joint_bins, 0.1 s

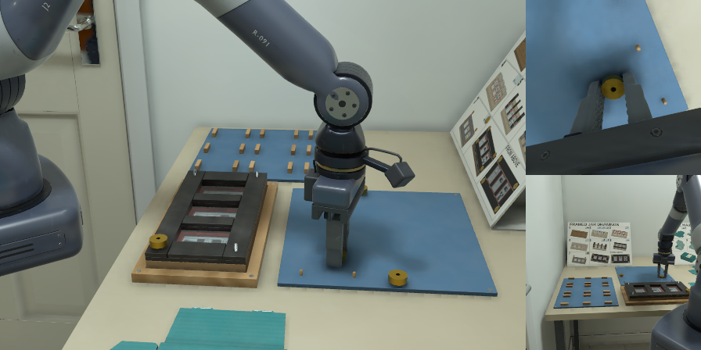R joints 39 53 79 0 49 10, 447 -317 16, -1 1 -100, -76 -65 0, 24. Torso joints 492. Base. Camera -37 -962 480, 46 80 -40, 86 -50 -2

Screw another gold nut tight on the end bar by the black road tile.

128 127 128 128 129 128 51 128 128 128 128
